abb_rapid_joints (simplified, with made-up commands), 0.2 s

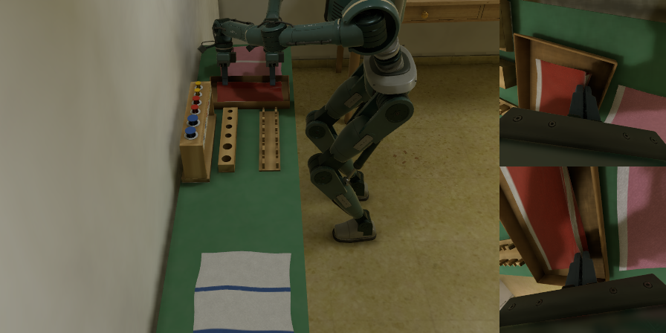R joints 68 30 -95 113 -112 64 -97, 349 -9 30, -1 31 -95, 1 -95 -31, 2. L joints 76 -14 -101 37 76 -89 54, 533 -14 31, 1 32 -95, 0 -95 -32, 2. Torso joints 347. Base. Camera 339 1666 1195, 5 -72 -69, -100 -3 -4
T_ROB_R: MoveAbsJ [67.6,30.3,-95.3,112.5,-112.0,64.3,-96.6], v10, fine, tool0;
T_ROB_R: g_MoveTo 2.2;
T_ROB_L: MoveAbsJ [76.1,-13.8,-100.8,36.8,75.9,-89.2,53.8], v10, fine, tool0;
T_ROB_L: g_MoveTo 2.3;
Set_torso [346.8];
Set_base [0.0,0.0,0.0];

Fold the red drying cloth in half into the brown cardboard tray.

T_ROB_R: MoveAbsJ [67.5,30.4,-95.4,112.4,-111.9,64.2,-96.9], v10, fine, tool0;
T_ROB_R: g_MoveTo 4.1;
T_ROB_L: MoveAbsJ [75.9,-14.2,-100.9,36.1,75.8,-89.0,53.6], v20, fine, tool0;
T_ROB_L: g_MoveTo 4.7;
Set_base [0.0,0.2,0.0];
